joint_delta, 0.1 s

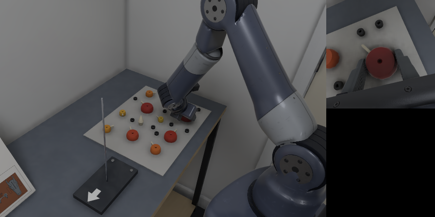R joints -8 53 98 -71 43 -42, 517 -81 22, 24 -62 -75, -94 -35 -1, 50. Torso joints 466. Base. Camera -69 516 661, 62 -51 -60, -58 -81 8

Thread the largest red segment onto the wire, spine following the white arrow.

R495459503546521454490 B500500500
